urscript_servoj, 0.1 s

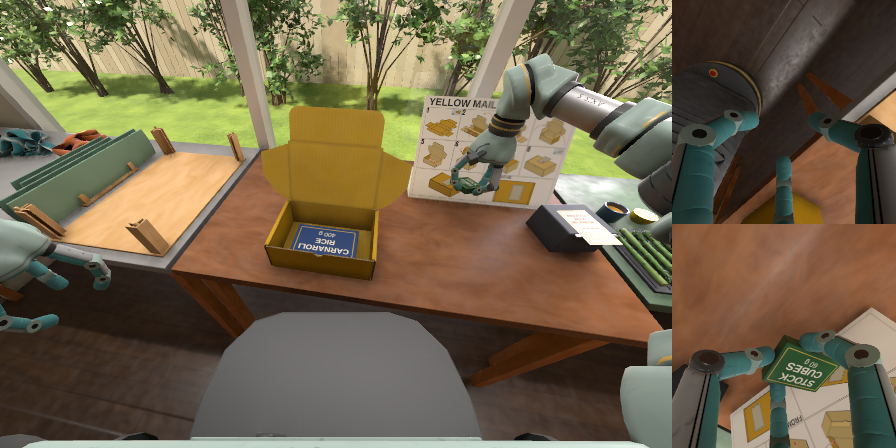R joints 102 44 -95 70 -123 119 159, 583 -358 864, 0 0 -100, 99 11 0, 39, tips 0 -19 141, 31 9 145, -31 9 145. L joints 130 91 -102 132 -127 143 49, 268 419 895, 0 0 -100, 50 87 0, 60, tips 0 38 147, 33 -19 146, -33 -19 147. Torso joints 187. Base. Head 0 46. Camera 105 0 1224, 69 0 -72, 0 -100 0
servoj([1.7836, 0.7700, -1.6615, 1.2171, -2.1511, 2.0685, 2.7740]) # right
rq_move(184) # right
set_thumb([0.000, -0.019, 0.141]) # right
set_index([0.031, 0.009, 0.145]) # right
set_middle([-0.031, 0.009, 0.145]) # right
servoj([2.2684, 1.5801, -1.7718, 2.3082, -2.2141, 2.5040, 0.8545]) # left
rq_move(148) # left
set_thumb([0.000, 0.038, 0.147]) # left
set_index([0.033, -0.019, 0.146]) # left
set_middle([-0.033, -0.019, 0.147]) # left
set_torso([0.187])
set_base([0.000, 0.000, 0.0000])
set_head([0.0007, 0.8034])

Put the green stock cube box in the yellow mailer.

servoj([1.8460, 0.8093, -1.6559, 1.4203, -2.1348, 2.1233, 2.7612]) # right
rq_move(212) # right
set_thumb([0.000, -0.013, 0.138]) # right
set_index([-0.001, 0.000, 0.130]) # right
set_middle([0.001, 0.000, 0.130]) # right
rq_move(147) # left
set_thumb([0.000, 0.037, 0.146]) # left
set_base([0.000, 0.000, 0.0001])
